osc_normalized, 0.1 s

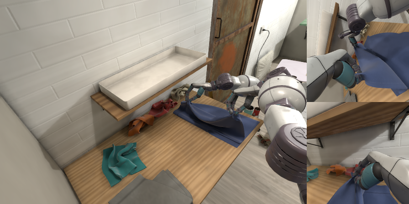R 852 -385 132, 54 48 -70, 80 -56 23, 0, tips 24 53 151, 34 69 155, 5 67 153. L 610 -200 206, 35 44 -83, -79 62 0, 0, tips 23 -52 151, 32 -71 155, 7 -68 153. Base. Camera 825 540 844, 23 -76 -61, -97 -20 -11

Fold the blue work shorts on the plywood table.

[-0.004, -0.002, -0.001, 0.000, 0.000, 0.000, 1.00, 0.000, 0.000, 0.000, 0.000, 0.000, 0.000, 0.000, 0.000, 0.000, -0.006, -0.001, -0.002, 0.000, 0.000, 0.000, 1.00, 0.000, 0.000, 0.000, 0.000, 0.000, 0.000, 0.000, 0.000, 0.000, 0.000, 0.000, 0.000]
